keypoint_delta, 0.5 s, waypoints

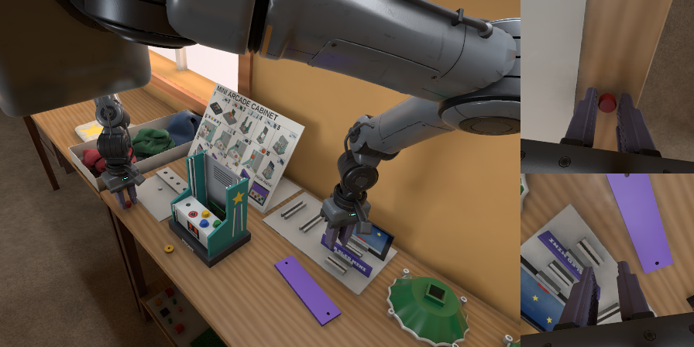R 217 587 529, 0 100 0, -95 0 -32, 25. L -373 706 758, 0 100 0, -71 0 -70, 25. Base. Camera 728, 3 60 80, 100 -6 0

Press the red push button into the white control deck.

R500500500 L501500500517500517481500482 B500500500
